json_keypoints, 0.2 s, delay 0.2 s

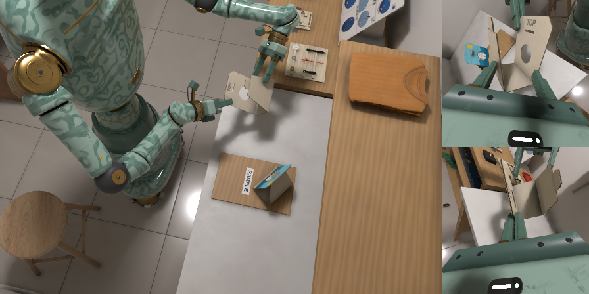R 461 46 933, 60 70 -38, 64 -14 76, 2. L 540 166 965, -13 -79 -60, -52 57 -63, 73. Base. Camera 626 -578 2029, -11 38 -92, 95 32 2
{"right": {"points": [388.6, -38.0, 978.9, 453.9, 47.6, 924.7, 468.2, 44.5, 941.7]}, "left": {"points": [555.2, 260.5, 1036.6, 515.3, 192.1, 935.2, 563.7, 139.4, 994.0]}, "base": [0.0, 0.0, 0.000]}

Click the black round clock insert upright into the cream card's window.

{"right": {"points": [388.5, -38.1, 978.8, 454.2, 47.4, 924.9, 468.8, 44.1, 942.4]}, "left": {"points": [547.1, 268.7, 1026.8, 500.8, 206.7, 917.6, 563.4, 140.0, 993.4]}}
